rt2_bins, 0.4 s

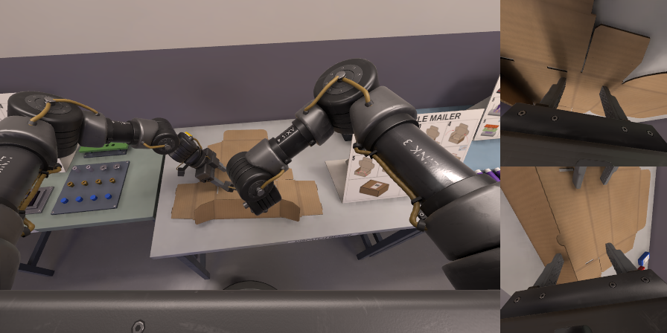R 458 -22 79, 53 2 -85, 85 2 53, 80. L 550 102 18, 1 -54 -84, 100 2 0, 64. Base. Head 0 54. Camera 121 0 687, 58 0 -81, 0 -100 0

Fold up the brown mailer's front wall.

0 72 122 137 128 157 128 70 128 128 128 128 128 128 104 128 128 128 128 128
